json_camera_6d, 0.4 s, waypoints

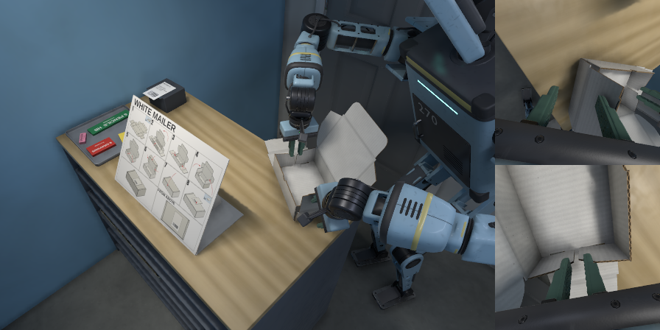R 161 -45 1127, 1 70 71, -97 17 -16, 19. L 190 127 898, -11 27 96, -19 -95 24, 56. Base. Camera 836, -2 -71 -71
{"right": {"position": [0.161, -0.045, 1.127], "rotation": [0.231, 0.690, -0.686, -0.973, 0.171, -0.156], "gripper": 0.019}, "left": {"position": [0.190, 0.127, 0.898], "rotation": [-0.977, 0.152, -0.150, -0.186, -0.952, 0.244], "gripper": 0.056}, "base": [0.000, 0.000, 0.000]}

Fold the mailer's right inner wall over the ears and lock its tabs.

{"right": {"position": [0.161, -0.039, 1.135], "rotation": [0.234, 0.692, -0.683, -0.972, 0.179, -0.151], "gripper": 0.023}, "left": {"position": [0.176, 0.129, 0.940], "rotation": [-0.977, 0.156, -0.145, -0.172, -0.980, 0.105], "gripper": 0.062}, "base": [0.000, 0.000, 0.000]}
